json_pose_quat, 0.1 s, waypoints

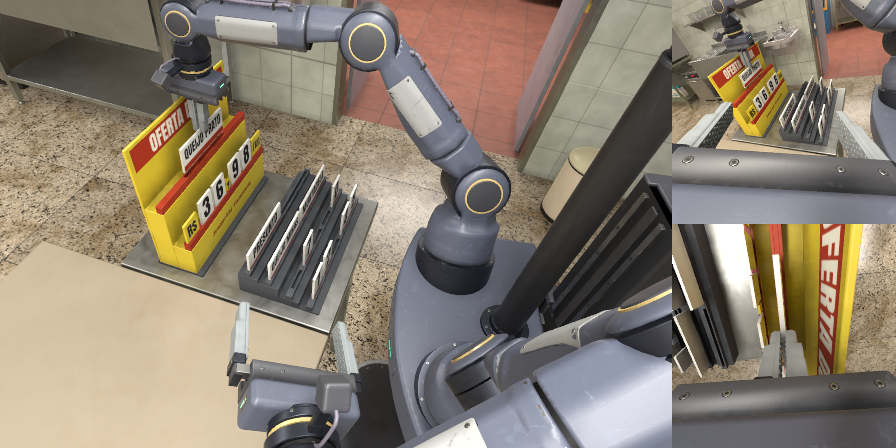R 622 -263 276, 4 -1 -100, 98 -18 4, 4. L 336 210 367, 25 -95 -19, -92 -16 -37, 110. Base. Camera 287 468 829, 3 -68 -73, -99 -13 8
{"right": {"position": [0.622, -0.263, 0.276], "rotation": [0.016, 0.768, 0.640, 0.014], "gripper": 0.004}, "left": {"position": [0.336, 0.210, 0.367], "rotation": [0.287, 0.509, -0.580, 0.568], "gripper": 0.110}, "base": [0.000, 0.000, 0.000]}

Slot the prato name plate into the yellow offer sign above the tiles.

{"right": {"position": [0.621, -0.263, 0.271], "gripper": 0.000}, "left": {"rotation": [0.286, 0.509, -0.580, 0.568]}, "base": [0.001, 0.000, 0.000]}
